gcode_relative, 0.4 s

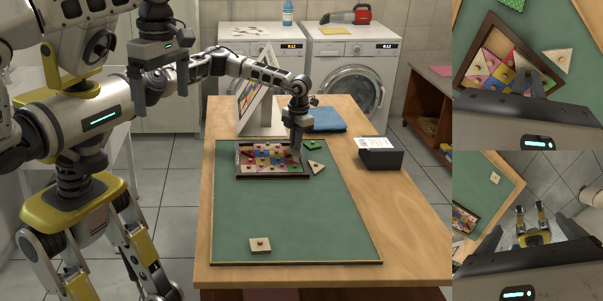R 340 -33 438, 0 0 -100, 0 -100 0, 110. L 346 580 73, 0 0 -100, 90 -44 0, 12. Base. Camera 876 -600 743, -50 72 -48, 83 56 -1

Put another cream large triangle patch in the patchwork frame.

T2 G91 G1 X-0.5 Y2.3 Z-10.4 A0.3 B0.1 C-0.8 S0.4
